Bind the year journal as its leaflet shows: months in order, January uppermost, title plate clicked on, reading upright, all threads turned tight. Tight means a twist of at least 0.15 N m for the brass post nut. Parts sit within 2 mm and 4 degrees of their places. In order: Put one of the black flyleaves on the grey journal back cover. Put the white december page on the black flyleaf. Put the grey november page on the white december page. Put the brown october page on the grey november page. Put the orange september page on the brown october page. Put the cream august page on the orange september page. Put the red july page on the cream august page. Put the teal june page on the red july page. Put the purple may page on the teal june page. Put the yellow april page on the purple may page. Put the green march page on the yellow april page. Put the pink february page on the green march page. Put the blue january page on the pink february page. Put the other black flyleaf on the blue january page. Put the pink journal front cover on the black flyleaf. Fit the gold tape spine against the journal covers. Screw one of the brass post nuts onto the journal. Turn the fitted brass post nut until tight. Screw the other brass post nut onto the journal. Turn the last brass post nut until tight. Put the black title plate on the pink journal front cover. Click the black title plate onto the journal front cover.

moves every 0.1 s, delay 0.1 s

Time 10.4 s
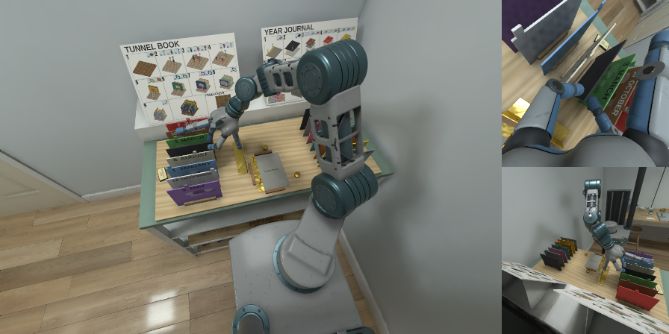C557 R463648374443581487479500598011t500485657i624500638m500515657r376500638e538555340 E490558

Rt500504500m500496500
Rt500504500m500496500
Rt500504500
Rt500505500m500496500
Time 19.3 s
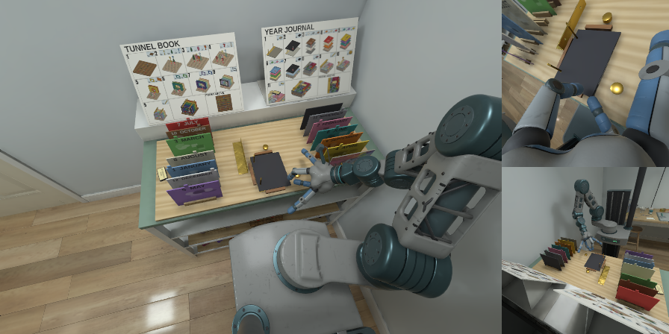C557 R540666342441576528575564483016t500483657i624500638m500518657r376500638e583551300 E490558

R488509494494499486500e473492490
R491510497496500490500e482498498
R494511498497500493500e487502502
R497508501e493504501
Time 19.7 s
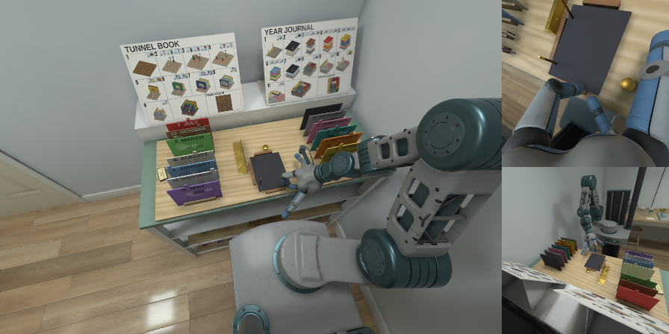C557 R536671340456587521585548479016t500483657i624500638m500518657r376500638e574550298 E490558

R498503502e497503500
R499501503e499503499
R499500504e499503497
R499499503
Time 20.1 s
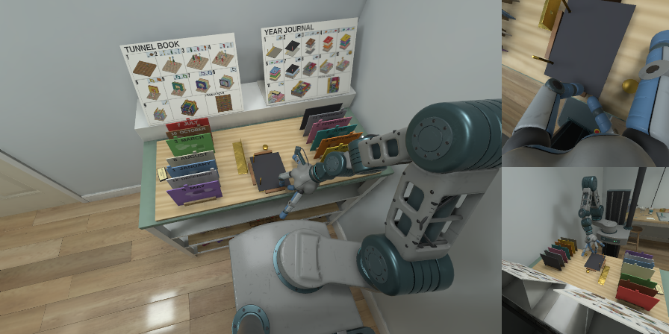C557 R535673341458588520586546479016t500483657i624500638m500518657r376500638e573552297 E490558

hold
R501499498
R502496495e501498488
R501487496e500497478
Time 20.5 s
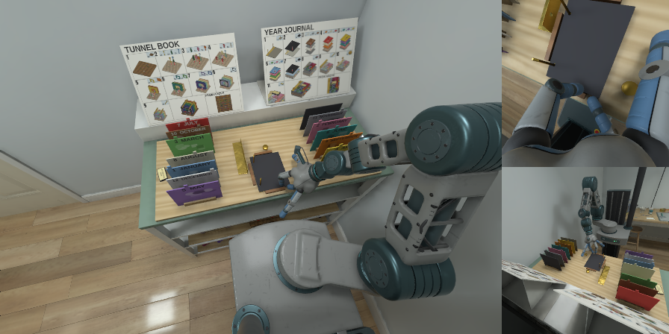C557 R536673341458588520586546479016t500483657i624500638m500518657r376500638e573552295 E490558

R500481498e500493476
R500486499e500495485
hold
hold
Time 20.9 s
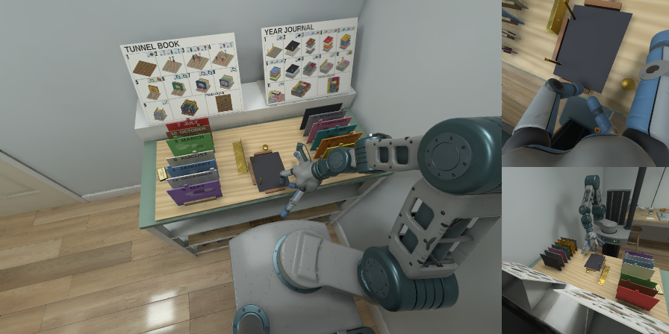C557 R536667340458588520586546479016t500483657i624500638m500518657r376500638e573550289 E490558

hold
R480489510502489499500
R460479519505479498500
R454476521507474498500
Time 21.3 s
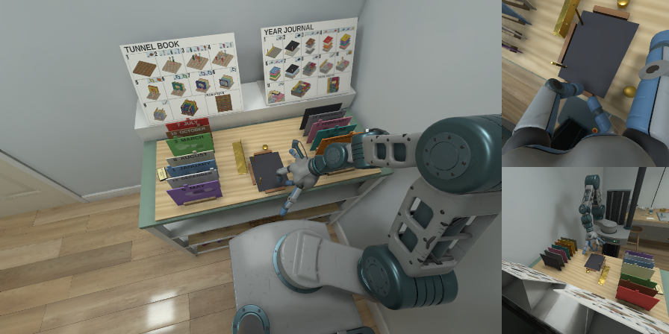C557 R528662344456588517589545494016t500483657i624500638m500518657r376500638e571550291 E490558

R457478515508474499500
R462480510509475501500
R464482507509475502500
R468484504510475502500
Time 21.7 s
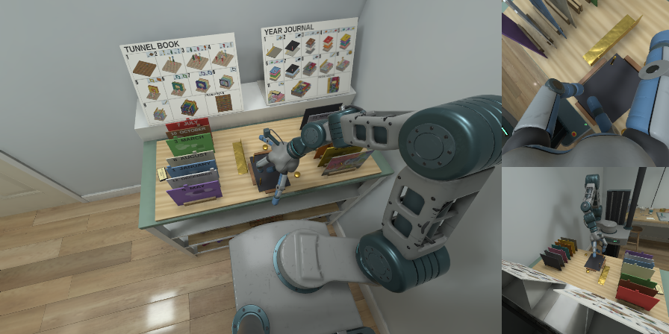C557 R511654349451587510584543533016t500483657i624500638m500518657r376500638e567549297 E490558

R471486501511476503500
R473488497512476504500
R475489496512476504500e495503502
R476489495512476505500
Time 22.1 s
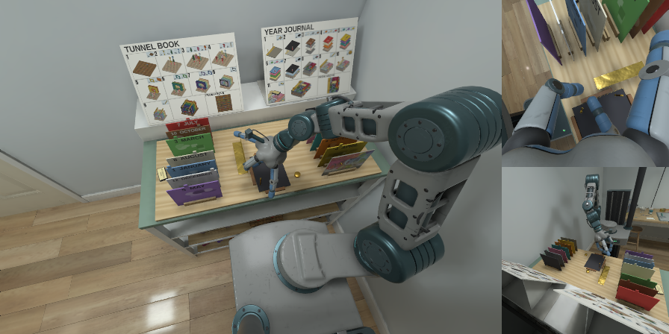C557 R499648348445583506563537568016t500483657i624500638m500518657r376500638e565550299 E490558

R476488495512477505500
R476488496512477504500
R476487496512476503500
R478487496511476502500
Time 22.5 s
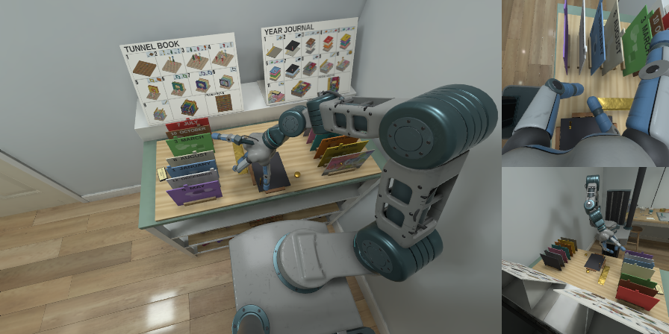C557 R488643346440580500533525591016t500483657i624500638m500518657r376500638e563550302 E490558

R479486497511476501500
R478486498511476501500
R479487498511476501500
R479493498510478500500
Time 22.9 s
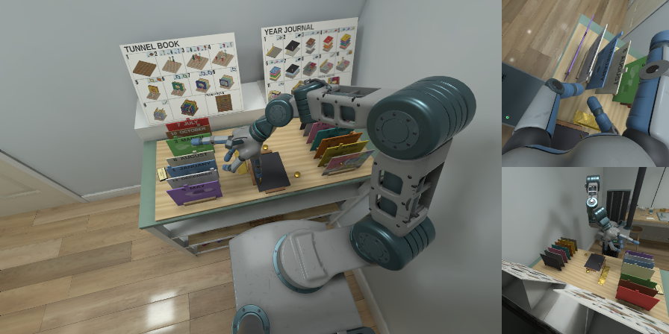C557 R479637345440580491497509600016t500483657i624500638m500518657r376500638e559551307 E490558

R480501497509481500500
R483515497506489500500
R487526498502496500500e486512509
R491527498
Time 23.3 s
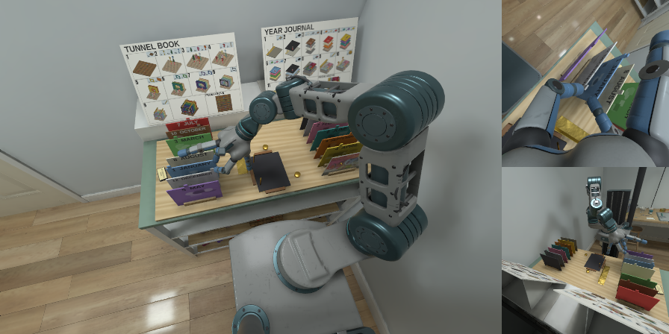C557 R472642344443581487479501598016t500483657i624500638m500518657r376500638e553554312 E490558

R494521498
R497511499
hold
hold
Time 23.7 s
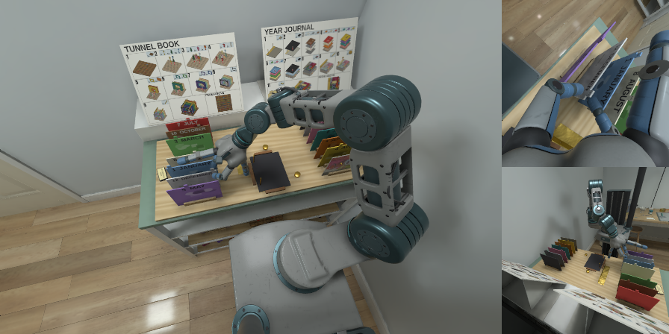C557 R470648344443581487479501598016t500483657i624500638m500518657r376500638e551556314 E490558

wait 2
Rt500504500m500496500
hold
Rt500505500m500496500
Rt500505500m500495500
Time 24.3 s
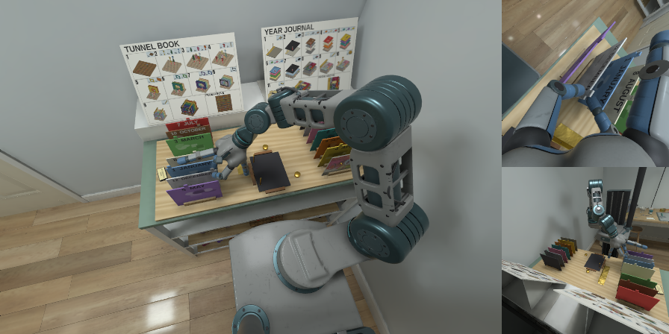C557 R470648344443581487479501598009t500487657i624500638m500514657r376500638e551556314 E490558

Rt500505500
Rt500505500m500495500
Rt500505500m500495500
Rt500501500m500499500
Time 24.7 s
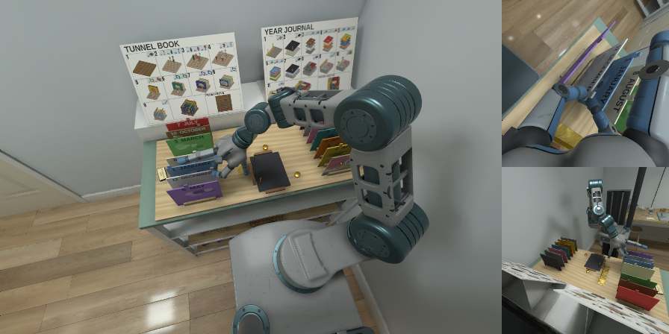C557 R470648344443581487479501598000t500491658i624500638m500511658r376500638e551556314 E490558

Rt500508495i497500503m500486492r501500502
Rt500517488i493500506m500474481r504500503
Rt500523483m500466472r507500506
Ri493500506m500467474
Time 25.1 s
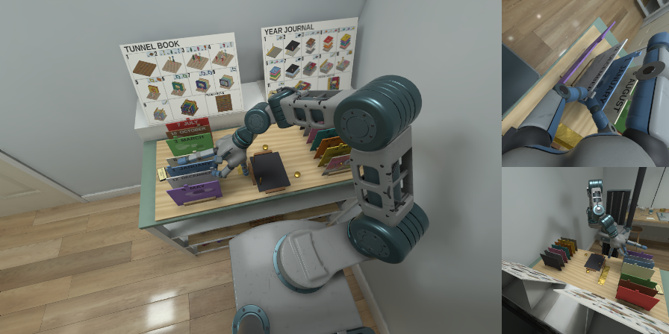C557 R470648344443581487479501598000t500493656i619500642m500509657r380500641e551556314 E490558

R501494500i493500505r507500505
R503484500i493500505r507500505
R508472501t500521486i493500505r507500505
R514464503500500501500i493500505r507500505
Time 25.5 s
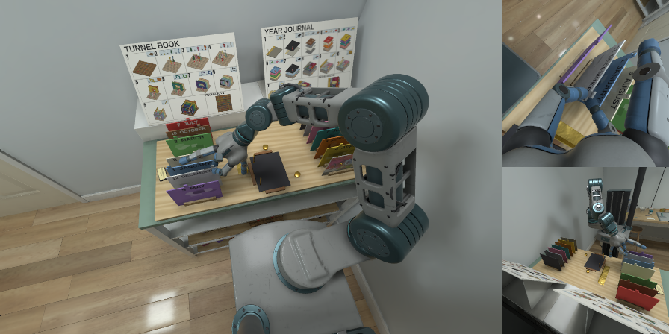C557 R472641344443581487479501598000t500494656i612500648m500509657r387500647e553554312 E490558

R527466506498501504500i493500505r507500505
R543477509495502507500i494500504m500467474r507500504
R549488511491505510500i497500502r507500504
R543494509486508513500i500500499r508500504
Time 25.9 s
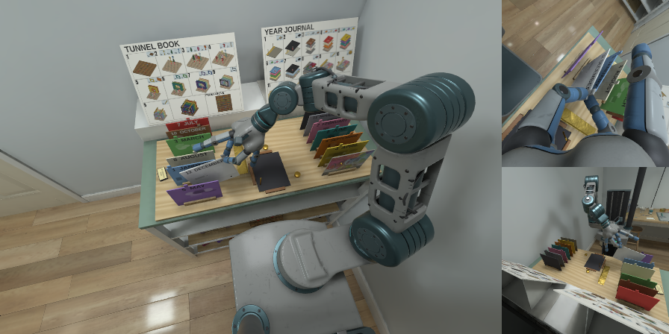C557 R487630347435574485483505598000t500494656i605500653m500509656r395500652e564551309 E490558

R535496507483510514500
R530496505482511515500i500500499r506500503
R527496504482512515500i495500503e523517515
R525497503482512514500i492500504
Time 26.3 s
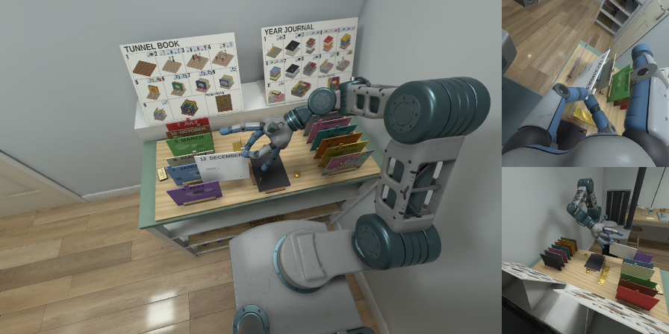C557 R500628349418554482496527596000t500494656i604500652m500509656r402500655e574556314 E490558

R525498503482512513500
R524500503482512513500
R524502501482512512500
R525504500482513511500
